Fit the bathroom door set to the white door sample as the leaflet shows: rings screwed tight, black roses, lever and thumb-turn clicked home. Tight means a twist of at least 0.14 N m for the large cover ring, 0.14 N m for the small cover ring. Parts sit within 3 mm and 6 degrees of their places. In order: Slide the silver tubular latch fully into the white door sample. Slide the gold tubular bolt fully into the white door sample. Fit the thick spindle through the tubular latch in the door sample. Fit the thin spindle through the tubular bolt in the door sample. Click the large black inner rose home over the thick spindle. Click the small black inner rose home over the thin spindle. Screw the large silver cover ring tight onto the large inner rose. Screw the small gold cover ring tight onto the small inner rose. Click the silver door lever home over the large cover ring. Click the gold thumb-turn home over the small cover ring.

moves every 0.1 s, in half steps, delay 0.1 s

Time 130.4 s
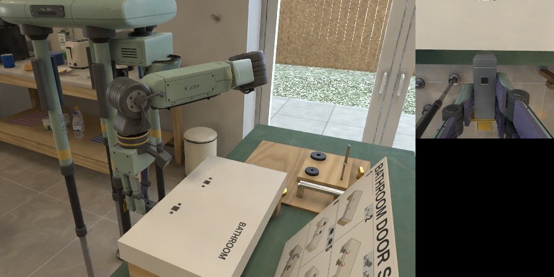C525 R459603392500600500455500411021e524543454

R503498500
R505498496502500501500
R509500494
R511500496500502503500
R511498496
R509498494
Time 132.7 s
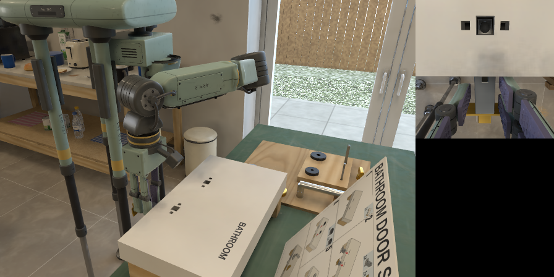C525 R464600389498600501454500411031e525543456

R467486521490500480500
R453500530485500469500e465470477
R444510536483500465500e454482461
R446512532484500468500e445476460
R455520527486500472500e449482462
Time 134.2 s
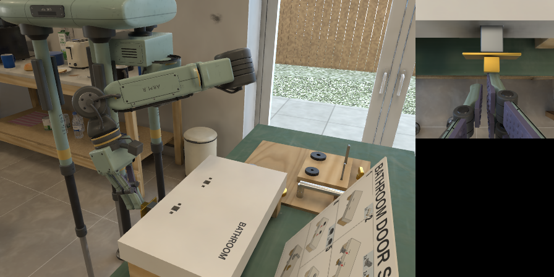C525 R457606395534593484454501411005e516541447

R525500486
R519500491
hold
hold
R499476502498500499521
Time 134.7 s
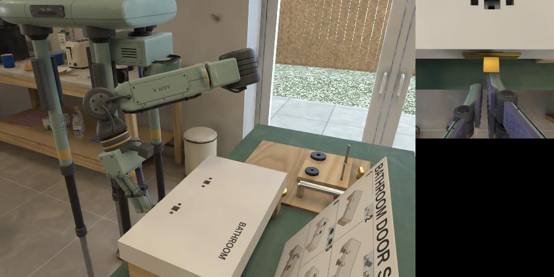C525 R461606392533593483454501411005e518541449

R498450506
R508426513
R522422524499500502500
R554436535495500504500
R581462545493500502500e569502588
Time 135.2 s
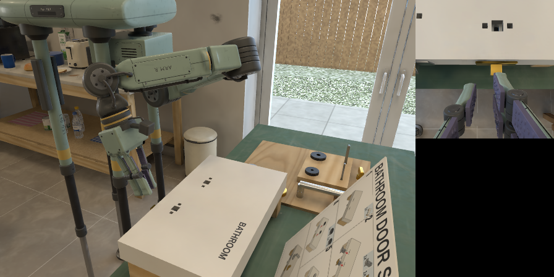C525 R463592395533593482454499411023e519534454

R602484551493502502500
R609500554492502504500
R614506555493500502500
R611506552494500501500
R611506552
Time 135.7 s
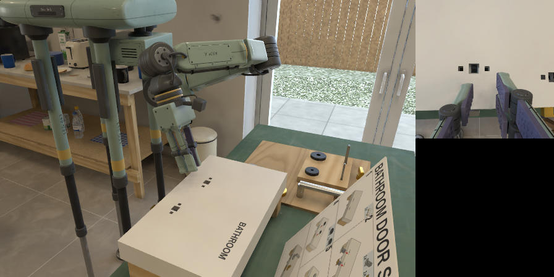C525 R493587411529592474453490412026e542541492

R612506553e527544615
R614506555502500497500e518544610
R611506552504498495500e506534599
R614506555505498494500e499530596
R612506553505498494500
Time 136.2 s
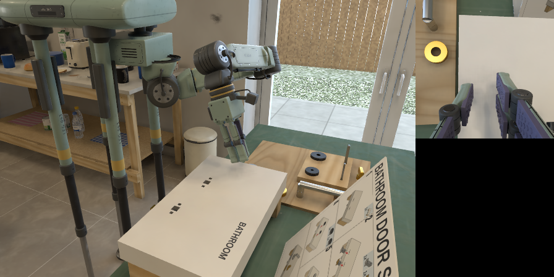C525 R524589425531592475453491412026e546553522

R614506555505498494500
R614506555505498494500
R616504556505498494500
R612504553506498495500
R612506553504498495500
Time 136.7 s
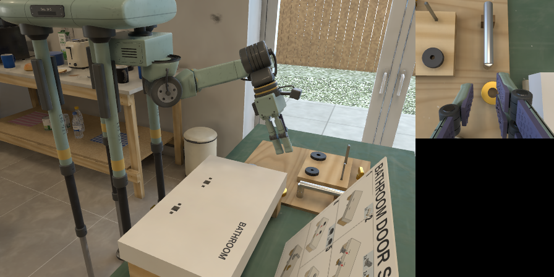C525 R556590441536591479454497411026e541558542

R612506553502498497500
R616504556
R612506553500500497500
R611506552e493524520
R607504550
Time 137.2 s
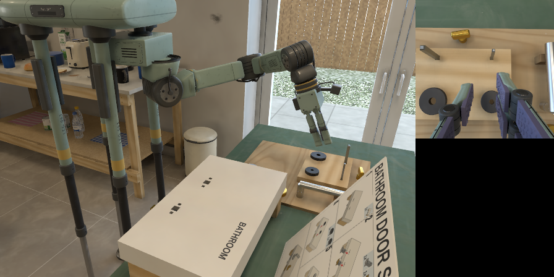C525 R584592454537591481455500411026e538562550

R595504543
R577506534
R547516520
R524524508
R509518502
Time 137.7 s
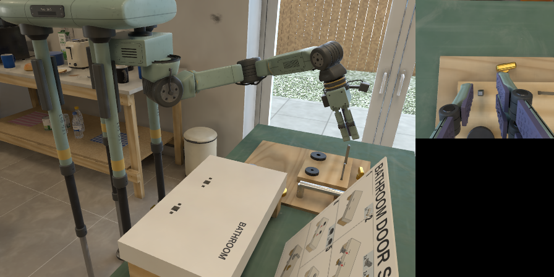C525 R607594466537591480455499411026e538566551

hold
hold
hold
hold
hold
R500500497
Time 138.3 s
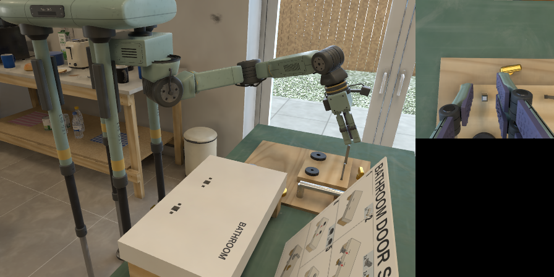C525 R608597466538590481455500411026e538567551

hold
hold
hold
R499516502
R499534502
R499538502
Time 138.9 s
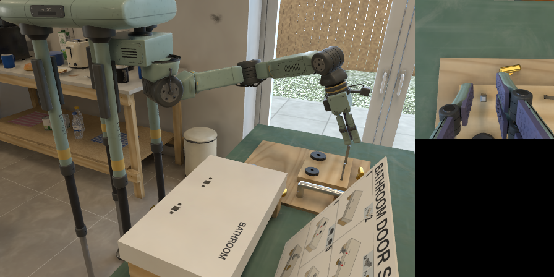C525 R608598466538590481455500411026e538567551

R500532503
R500520503502500501500
hold
hold
R500498500500500500474
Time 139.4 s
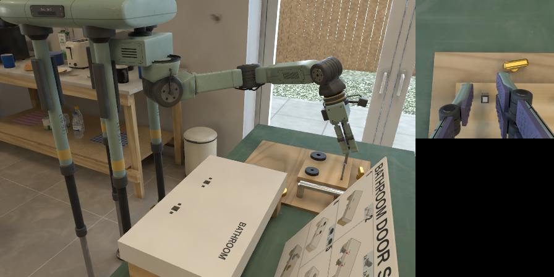C525 R608605466538591481455500411026e538571552

hold
R500500500
hold
hold
hold
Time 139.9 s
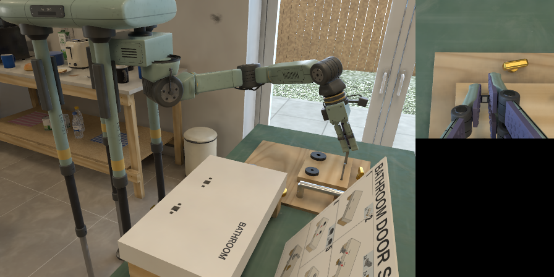C525 R608605466538591481455500411007e538571552

hold
hold
hold
hold
hold
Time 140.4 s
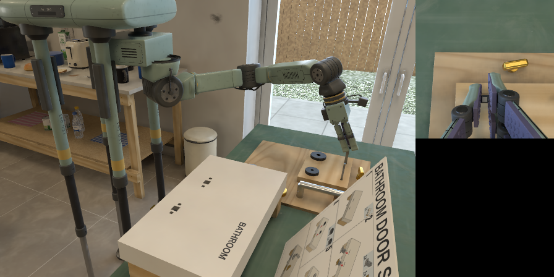C525 R608605466538591481455500411007e538571552

hold
R499500502
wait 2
R500480500
R500458500
R498440499
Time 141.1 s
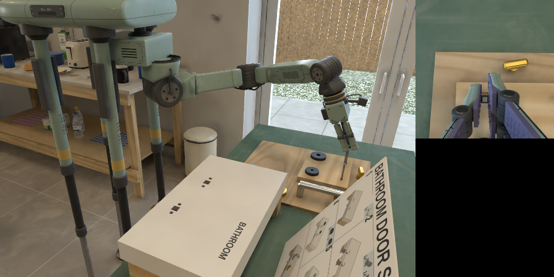C525 R608603466538591481455500411007e538570552

R494432498
R477442488
R456460475501500498500
R430474460
R411478452
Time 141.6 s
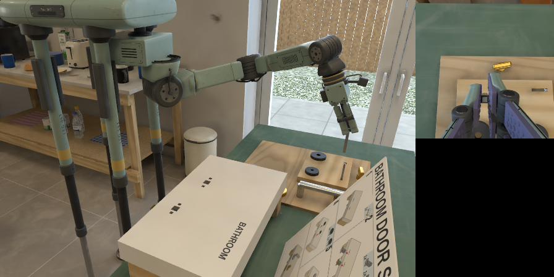C525 R603588464538591481455501411007e538561550

R402480447500500500500e506484482
R397480444e509482474
R397480444e510476470
R397480444e512476464
R394478441498500503500e512474457
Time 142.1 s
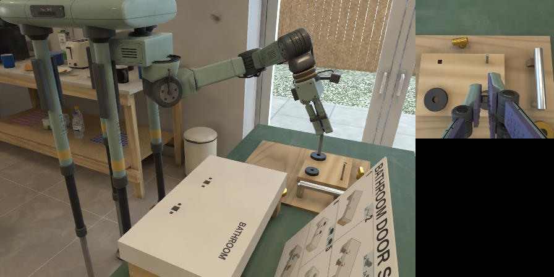C525 R576583449539590482455501411007e539556545

R394478441495502506500
R396478443495502506500
R397480444495502506500
R396480443496502505500
R397478444496500505500
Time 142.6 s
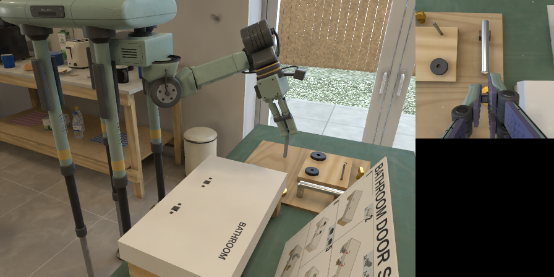C525 R545576432535591478454496411007e543545528

R399478445
R399478445
R397480444501500498500e487454403
R396480443504500498500
R400482446505500496500
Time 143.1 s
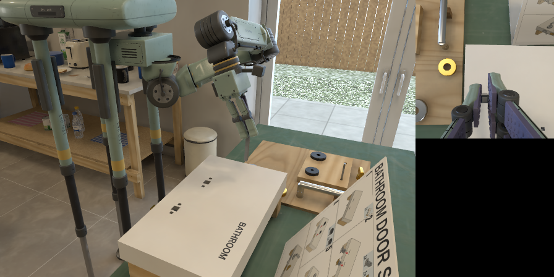C525 R516570417535591478454496411007e539532503

R410488453
R432510464501500498500
R455534474501500498500
R476544485
R491540496500500500500
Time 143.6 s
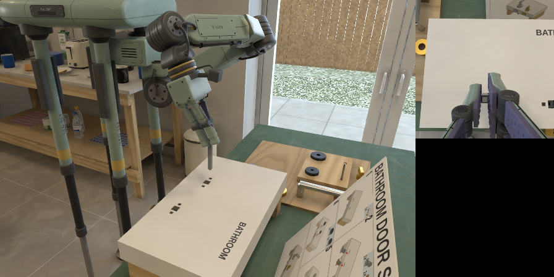C525 R498572407538591481455500411007e533526487

R497524500
hold
hold
hold
R500502500
R501508498
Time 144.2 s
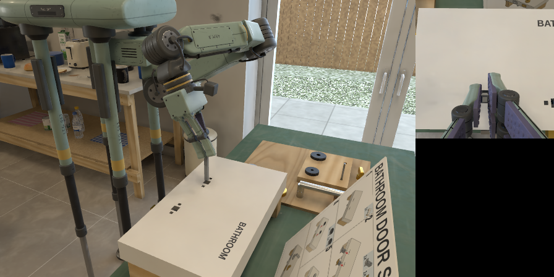C525 R496577406538591481455500411007e533527485

R501510498
R500510500502500501500
R500512500
R501512498e505512496
R500512500
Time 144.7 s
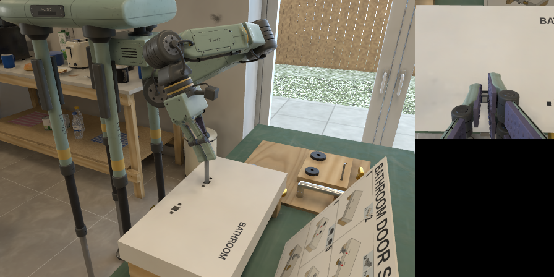C525 R497580406537591482455501411007e534528485

R500510500
R500510500
R500510500
R500510500
R500512500
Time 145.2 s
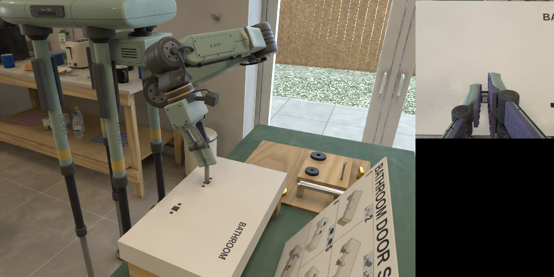C525 R497583406537591482455500411007e535530484

R500512500
R500512500
R500510500
R500510500
R500510500
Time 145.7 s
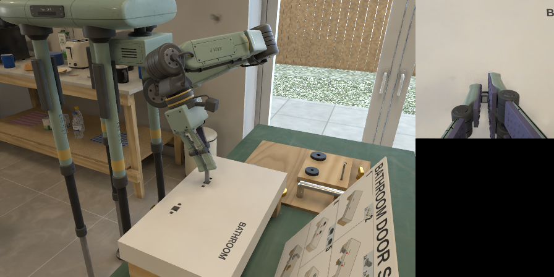C525 R497587406537591482455501411007e535531484

R500512500
R500512500
R500512500
R500510500
R500510500
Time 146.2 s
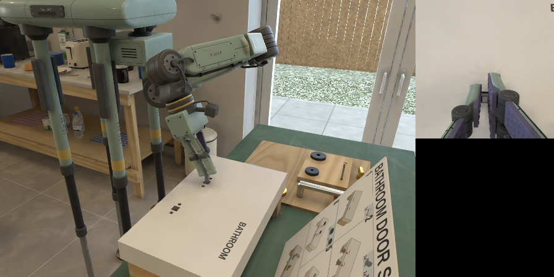C525 R497590406537591482455500411007e535532483

R500510500
R500512500
R500510500
hold
hold
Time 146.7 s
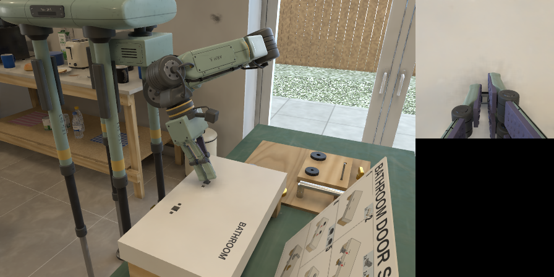C525 R497593406537591482455501411007e536533483

R499500502500500500513
hold
R500500500
hold
hold
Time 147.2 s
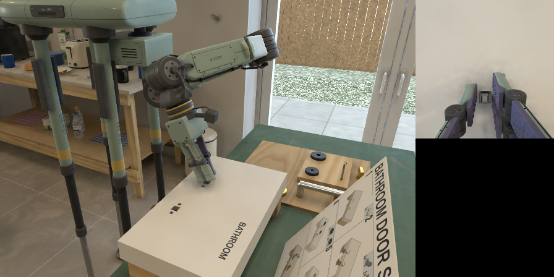C525 R497593406537591482455501411020e536533483

hold
R500480500500500500503
R500460500
R503450502
R509454504499500502500
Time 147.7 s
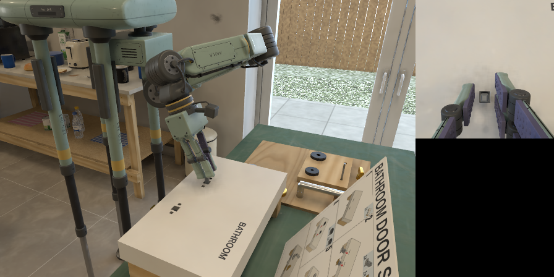C525 R497588406537591482455500411023e535531484

R528472509
R550490517496502502500
R574504525495502504500e534536572
R591512532494502505500
R603514536494502505500
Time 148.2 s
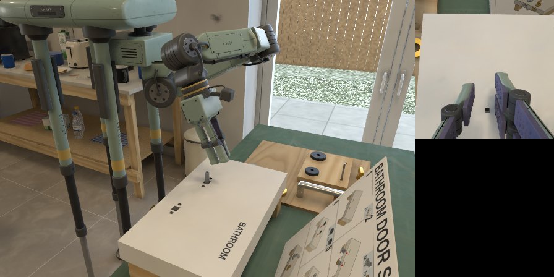C525 R510582411535591478454496411023e541536501

R609514538495500504500
R607514537497500500500
R607514540500500497500
R611516542502500494500
R612514541504498495500
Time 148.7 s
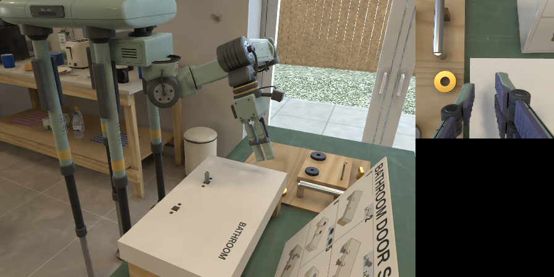C525 R536586420533591475453493412023e544545520

R610514539504498495500
R606514539504498495500
R610514539505498496500e498524533
R610514539506500499500
R607514540504500501500
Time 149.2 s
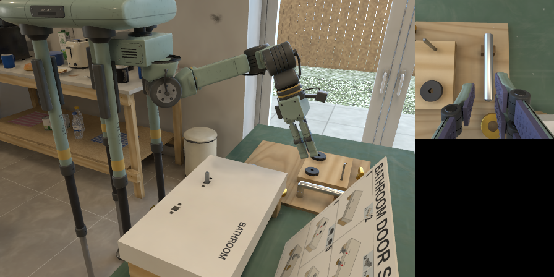C525 R567590431536591479454497411023e543552533

R601512538503498502500
R589512531503498502500
R569514524503500502500
R544520515
R522526507
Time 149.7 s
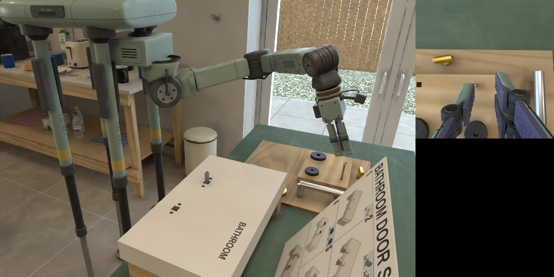C525 R592594441533593482455499411023e543556535

R507518500
hold
hold
hold
R500516500
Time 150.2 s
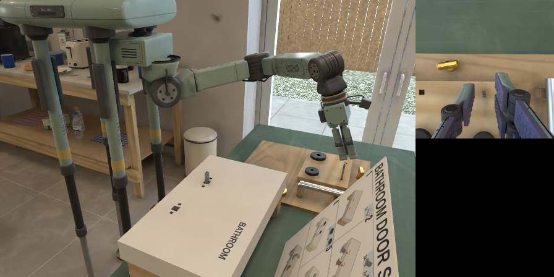C525 R595597441533593482455499411023e544558535

R499534502502500501500
R499540502
R499534502
R500518500
hold
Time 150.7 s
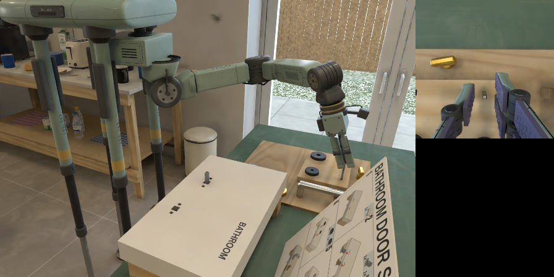C525 R595605442533593483455500411023e544561536

hold
R499500502500500500477
hold
hold
hold
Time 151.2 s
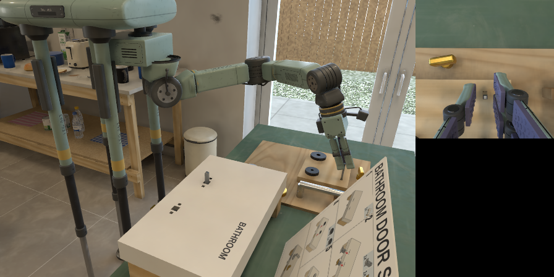C525 R595606442533593483455500411013e544561536

hold
hold
hold
hold
hold
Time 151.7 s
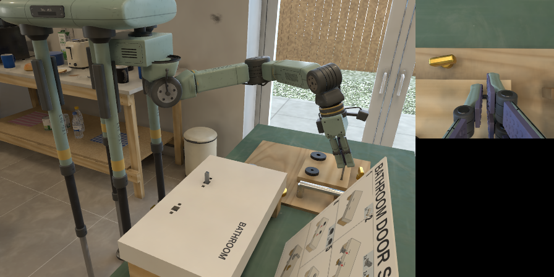C525 R595606442533593483455500411004e544561536

hold
R500478500
R500454500
R500430500
R498418499
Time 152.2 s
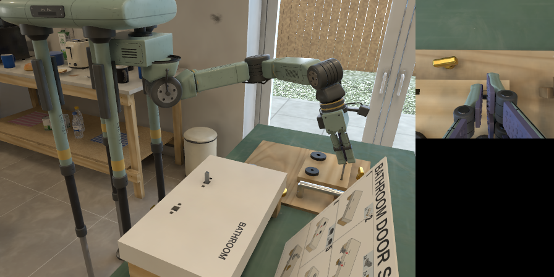C525 R595601442533593483455500411004e544559536

R494406495
R483404490
R458426476500500497500e496466482
R433450463497500498500
R411478452495500496500
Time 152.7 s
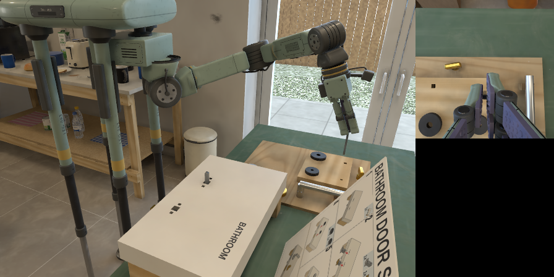C525 R590577439534593483455500411004e542547532

R399496445495500496500
R390500441494500498500
R393500443494502501500
R391500442496502502500
R390500441495502504500
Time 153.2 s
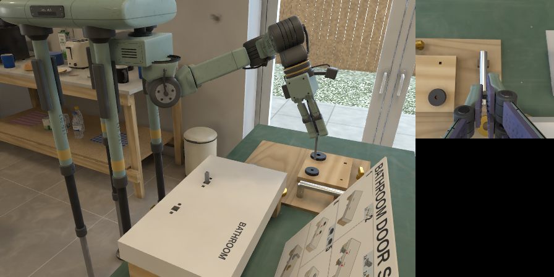C525 R560574423536590478454496411004e542541523

R388500442494502505500
R390500443495502506500
R391500442496502505500e498486426
R390500441496502505500
R391500442
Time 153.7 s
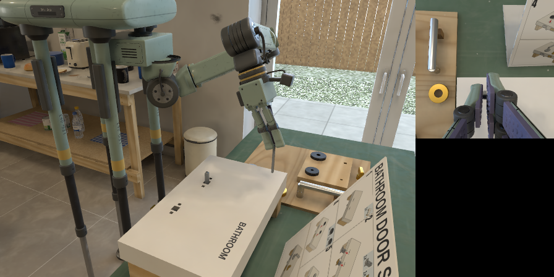C525 R530574407533591473453491412004e541536504

R391498442499500504500e486504398
R391498442503500502500e479508387
R396502443507500500500e461488391
R393500446508498499500e445474392
R395498447508498499500e437476396
